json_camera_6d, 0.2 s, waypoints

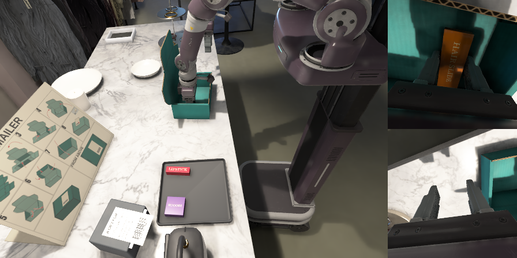R 67 -381 1045, 8 68 73, -12 74 -67, 51. L -10 -97 984, 9 68 73, -10 73 -67, 46. Base. Camera 663, -8 -68 -73
{"right": {"position": [0.067, -0.381, 1.045], "rotation": [0.990, 0.035, -0.139, -0.120, 0.735, -0.667], "gripper": 0.051}, "left": {"position": [-0.010, -0.097, 0.984], "rotation": [0.991, 0.015, -0.131, -0.100, 0.732, -0.674], "gripper": 0.046}, "base": [0.000, 0.000, 0.000]}

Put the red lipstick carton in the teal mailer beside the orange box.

{"right": {"position": [0.067, -0.381, 1.045], "rotation": [0.990, 0.035, -0.140, -0.120, 0.736, -0.666], "gripper": 0.051}, "left": {"position": [-0.011, -0.106, 0.974], "rotation": [0.991, 0.015, -0.130, -0.100, 0.732, -0.674], "gripper": 0.046}, "base": [0.000, 0.000, 0.000]}
